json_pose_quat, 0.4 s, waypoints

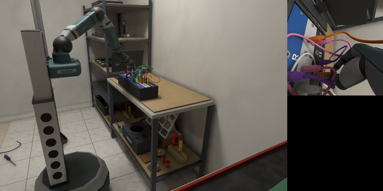R 654 241 944, 51 -21 -83, 56 81 14, 0, tips 16 39 122, 16 56 123, 7 43 70. Base. Camera -4 -1337 1339, 40 85 -35, 90 -43 0
{"arm": {"position": [0.654, 0.241, 0.944], "rotation": [0.290, 0.305, 0.907, -0.020], "gripper": 0.000, "thumb": [0.016, 0.039, 0.122], "index": [0.016, 0.056, 0.123], "middle": [0.007, 0.043, 0.070]}, "base": [0.000, 0.000, 0.000]}

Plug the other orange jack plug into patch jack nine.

{"arm": {"position": [0.636, 0.248, 0.984], "rotation": [0.289, 0.296, 0.910, -0.017], "gripper": 0.004, "thumb": [0.014, 0.030, 0.124], "index": [0.015, 0.064, 0.125], "middle": [0.007, 0.043, 0.071]}, "base": [0.000, 0.000, 0.001]}
